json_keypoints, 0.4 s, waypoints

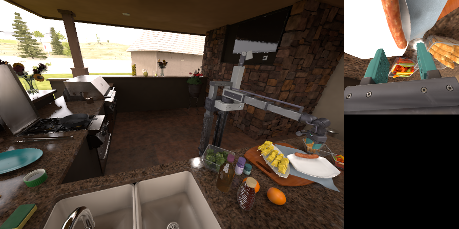R 907 68 1058, 1 22 -97, -90 42 9, 49. Base. Camera 1320 -1181 1592, -87 30 -40, 31 95 4
{"arm": {"points": [905.8, 41.1, 1174.9, 938.0, 53.3, 1054.9, 875.8, 82.3, 1061.0]}, "base": [0.0, 0.0, 0.000]}

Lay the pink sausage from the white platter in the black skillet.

{"arm": {"points": [914.7, 34.4, 1174.9, 947.1, 46.4, 1054.9, 885.1, 76.0, 1061.0]}, "base": [0.0, -0.1, 0.000]}
